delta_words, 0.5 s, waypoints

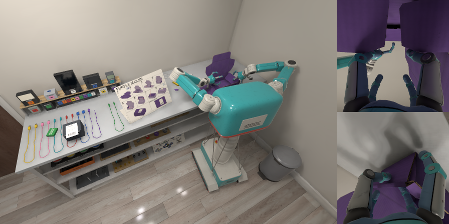R 656 913 1296, -23 83 50, -91 0 -42, 25, tips 0 -13 117, 73 0 121, 0 25 122, -54 0 118. L 462 858 1242, 88 11 47, -39 72 57, 76, tips 0 46 123, 43 0 124, 0 -43 123, -43 0 123. Base. Camera 973, 0 73 69, 100 0 0

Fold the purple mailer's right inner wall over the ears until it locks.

R down 1 near 1 tipaway 0 close 3t500501500i500500500m500499500r500500500 L left 1 down 11 near 1 tipleft 1 open 4t500502499i509500499m500500500r500500500 B500500500
